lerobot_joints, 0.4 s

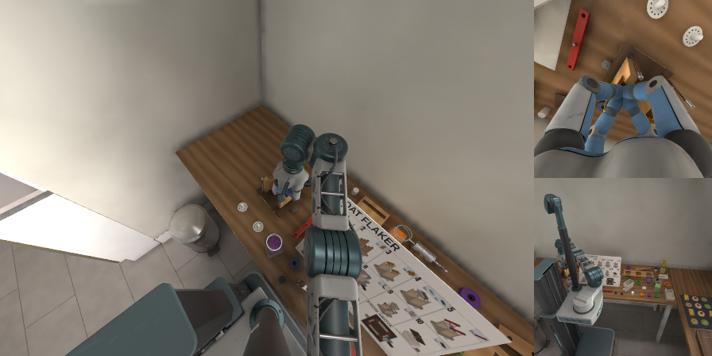R joints -74 -62 73 16 -68 90 38, -306 457 138, -1 1 -100, -97 24 2, 0, tips 0 -9 152, 8 0 152, 0 9 153, -8 0 152. Torso joints 586. Base. Head 141 60. Camera -110 203 762, -39 32 -86, 63 78 0
{"j1.pos": -74.0, "j2.pos": -62.2, "j3.pos": 73.1, "j4.pos": 16.1, "j5.pos": -67.7, "j6.pos": 89.8, "j7.pos": 37.7, "grip.pos": 0, "thumb_x.pos": 0.0, "thumb_y.pos": -9.0, "thumb_z.pos": 152.3, "index_x.pos": 8.5, "index_y.pos": 0.0, "index_z.pos": 152.3, "middle_x.pos": 0.0, "middle_y.pos": 8.6, "middle_z.pos": 152.7, "ring_x.pos": -8.5, "ring_y.pos": 0.0, "ring_z.pos": 152.4, "t1.pos": 586.1, "forward.pos": 0.0, "left.pos": 0.0, "turn_left.pos": 0.0, "pan.pos": 141.1, "tilt.pos": 59.9}

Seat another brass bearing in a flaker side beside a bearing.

{"j1.pos": -74.3, "j2.pos": -61.8, "j3.pos": 73.5, "j4.pos": 16.4, "j5.pos": -67.5, "j6.pos": 89.7, "j7.pos": 37.3, "grip.pos": 0, "thumb_x.pos": 0.0, "thumb_y.pos": 9.5, "thumb_z.pos": 139.5, "index_x.pos": -22.0, "index_y.pos": 0.0, "index_z.pos": 127.5, "middle_x.pos": 0.0, "middle_y.pos": -22.9, "middle_z.pos": 126.8, "ring_x.pos": 22.5, "ring_y.pos": 0.0, "ring_z.pos": 127.5, "t1.pos": 585.1, "forward.pos": 0.0, "left.pos": 0.0, "turn_left.pos": 0.0, "pan.pos": 141.0, "tilt.pos": 59.9}
